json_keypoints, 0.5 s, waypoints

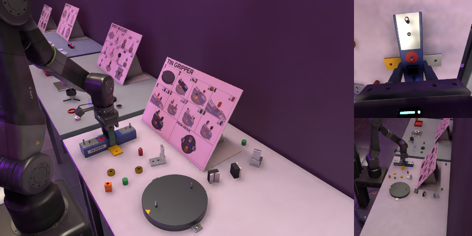R 359 112 29, 0 0 -100, 2 100 0, 48. Base. Camera 59 -695 613, 53 68 -51, 79 -61 0
{"arm": {"points": [358.4, 112.4, 149.0, 358.0, 78.3, 29.1, 359.3, 146.0, 29.0]}, "base": [0.0, 0.0, 0.000]}

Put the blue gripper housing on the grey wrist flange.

{"arm": {"points": [350.3, 68.1, 199.3, 344.1, 39.9, 79.3, 356.4, 96.4, 79.3]}, "base": [0.1, -0.1, -0.001]}
